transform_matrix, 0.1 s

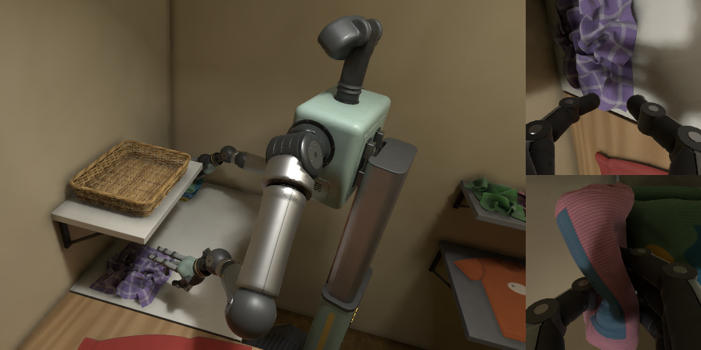R 729 -165 930, 77 17 -61, -58 -19 -79, 5, tips 0 -12 144, 23 5 145, 0 11 147, -23 4 145. L 374 327 897, 70 9 -71, -70 -8 -71, 24, tips 0 22 145, 23 -99 132, 0 -20 146, -23 -102 129. Base. Camera -191 911 1833, 38 -76 -53, -85 -52 13
right matrix: 0.255 -0.584 0.770 0.729 -0.966 -0.192 0.175 -0.165 0.046 -0.789 -0.613 0.930; gripper: 0.005; thumb: 0.000 -0.012 0.144; index: 0.023 0.005 0.145; middle: 0.000 0.011 0.147; ring: -0.023 0.004 0.145
left matrix: 0.118 -0.701 0.703 0.374 -0.993 -0.080 0.087 0.327 -0.005 -0.708 -0.706 0.897; gripper: 0.024; thumb: 0.000 0.022 0.145; index: 0.023 -0.099 0.132; middle: 0.000 -0.020 0.146; ring: -0.023 -0.102 0.129
base: 0.000 0.000 0.000

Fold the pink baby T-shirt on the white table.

right matrix: 0.256 -0.583 0.771 0.738 -0.966 -0.191 0.175 -0.161 0.045 -0.789 -0.612 0.947; gripper: 0.000; thumb: 0.000 -0.005 0.141; index: 0.023 0.003 0.144; middle: 0.000 0.004 0.144; ring: -0.023 0.003 0.145
left matrix: 0.117 -0.701 0.703 0.374 -0.993 -0.078 0.087 0.327 -0.007 -0.709 -0.705 0.897; thumb: 0.000 0.021 0.145; index: 0.023 -0.103 0.128; ring: -0.023 -0.103 0.129
